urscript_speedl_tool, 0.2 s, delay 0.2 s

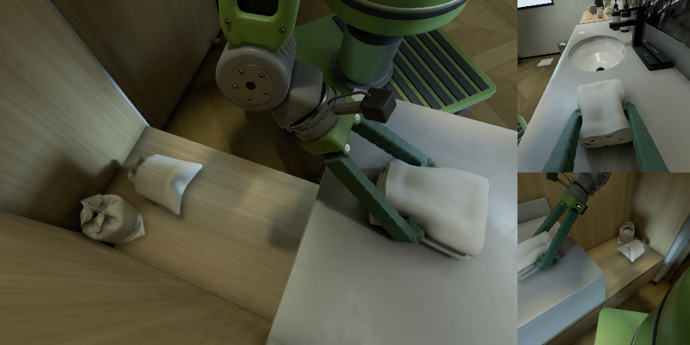R 208 447 132, 71 65 -28, -37 0 -93, 88. Camera 861, -6 92 38, 100 7 0

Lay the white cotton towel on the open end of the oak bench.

speedl(in_tool([0.001, 0.001, -0.001, 0.00, 0.05, -0.01]), a=5)
rq_move(125)
